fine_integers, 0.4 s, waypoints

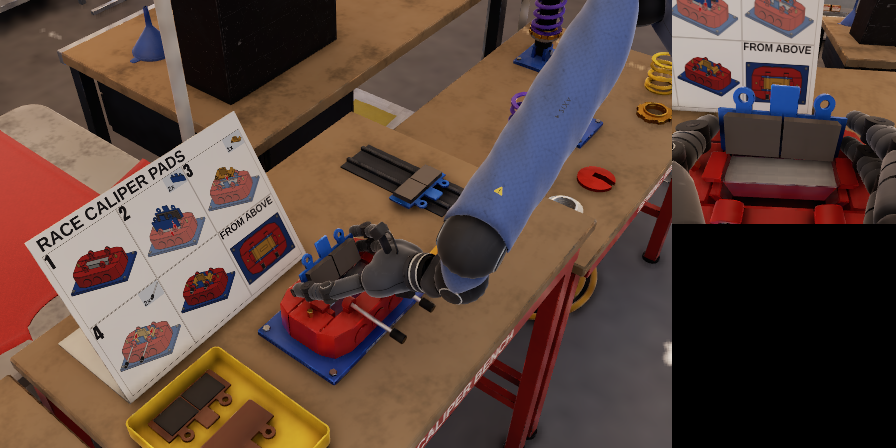R 842 72 105, 89 7 -45, 8 -100 -1, 131, tips 0 -80 177, 15 74 178, -15 74 179. Base. Camera 220 689 1000, 52 -52 -68, -72 -69 -2
84245,7189,10486,-26324,-935,-16229,13145,0,-7981,17683,1517,7422,17805,-1517,7406,17868,0,0,0

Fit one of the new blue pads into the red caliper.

82060,6998,12650,-26332,-971,-16231,14403,0,-8434,17684,1517,8180,17816,-1517,8153,17867,-6,-5,1
